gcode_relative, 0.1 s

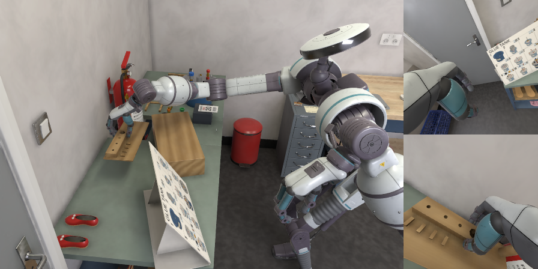R 983 -114 163, 2 -1 -100, 99 -16 2, 41, tips 22 28 153, 30 89 154, 6 90 155. L 417 593 383, 0 0 -100, -97 -26 0, 40, tips 21 -27 153, 30 -88 155, 6 -88 154. Base. Camera 721 1152 1006, -8 -83 -56, -100 7 3

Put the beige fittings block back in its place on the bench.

T1 G91 G1 X5.8 Y-0.7 Z-11.6 A0.0 B0.0 C0.0 S26.5
T2 G91 G1 X0.0 Y0.0 Z0.0 A0.0 B0.0 C0.0 S40.6
